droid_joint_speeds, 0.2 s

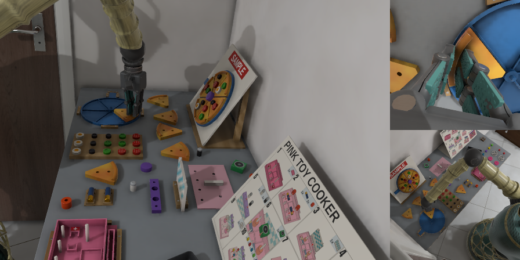R joints 127 4 36 98 -49 -47 19, 736 38 41, 3 -5 -100, -64 76 -6, 13. Torso joints 529. Camera 280 -1102 683, 47 73 -50, 87 -48 11

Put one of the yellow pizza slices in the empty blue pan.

[-0.05, 0.05, 0.03, -0.02, 0.04, -0.01, -0.05, 0.91, 0.000]
